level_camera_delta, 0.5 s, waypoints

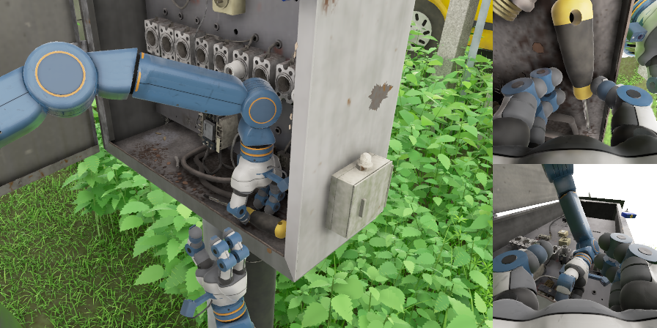R -59 509 608, -24 -94 24, 68 -34 -65, 52, tips 0 -38 116, 15 36 117, -15 36 117. L 21 513 715, 0 100 0, -72 -1 -69, 31, tips 0 30 116, 15 -24 118, -15 -24 118. Camera 543, 0 50 86, 100 -1 0

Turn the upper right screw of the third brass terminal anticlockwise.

R500500500500500500499t500500500i500500500m500500500 L498506498500500500490t500501500i500510499m500510499
